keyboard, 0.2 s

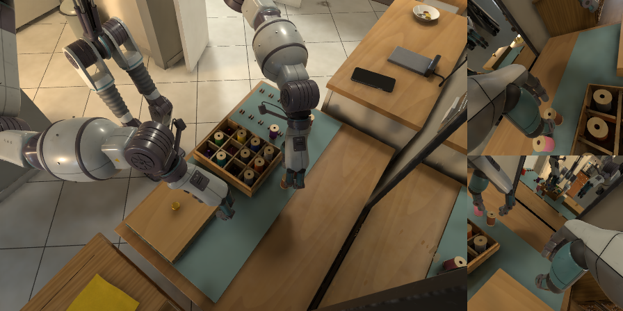R -66 717 290, -1 100 1, 89 1 -46, 42, tips 21 27 153, 30 89 154, 6 89 154. L 161 803 425, -1 100 1, -13 -1 99, 42, tips 22 -27 153, 30 -89 154, 5 -89 154. Camera 899, -1 85 52, 100 1 0

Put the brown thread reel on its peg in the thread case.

L> f13 x1
